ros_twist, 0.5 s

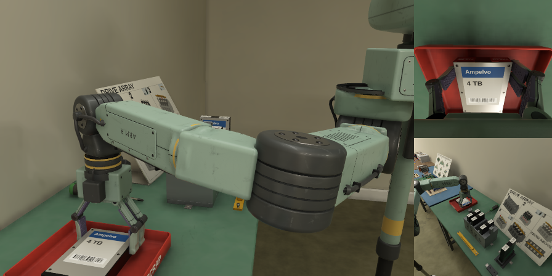R 700 159 23, 0 1 -100, -100 3 0, 101. Base. Camera 406 682 385, 19 -95 -27, -98 -20 1

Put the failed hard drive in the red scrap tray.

twist: {linear: {x: 0.000, y: 0.000, z: -0.001}, angular: {x: -0.01, y: 0.00, z: 0.00}}
gripper: {position: 0.120}
cmd_vel: {linear: {x: 0.000, y: 0.000}, angular: {z: 0.000}}
